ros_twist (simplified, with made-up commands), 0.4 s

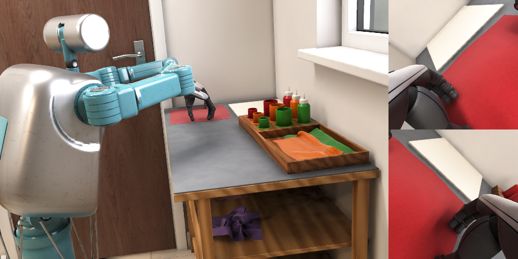R 688 -1 15, 0 0 -100, 81 -58 0, 50, tips 15 15 125, 21 79 125, 4 80 125. L 802 158 15, 0 0 -100, -81 58 0, 50, tips 15 -14 124, 21 -79 126, 4 -80 125. Base. Camera -352 -1283 442, 59 76 -28, 77 -63 -9

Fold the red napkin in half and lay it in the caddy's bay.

right_twist: {linear: {x: -0.012, y: 0.008, z: 0.000}, angular: {x: 0.00, y: 0.00, z: 0.00}}
right_gripper: {position: 0.050}
right_thumb: {thumb_x: 0.000, thumb_y: 0.000, thumb_z: -0.003}
right_index: {index_x: 0.000, index_y: 0.000, index_z: 0.000}
right_middle: {middle_x: 0.000, middle_y: 0.000, middle_z: 0.000}
left_twist: {linear: {x: -0.011, y: 0.008, z: 0.000}, angular: {x: 0.00, y: 0.00, z: 0.00}}
left_gripper: {position: 0.050}
left_thumb: {thumb_x: 0.000, thumb_y: 0.000, thumb_z: 0.000}
left_index: {index_x: 0.000, index_y: 0.000, index_z: 0.000}
left_middle: {middle_x: 0.000, middle_y: 0.000, middle_z: 0.000}
cmd_vel: {linear: {x: 0.000, y: 0.000}, angular: {z: 0.000}}
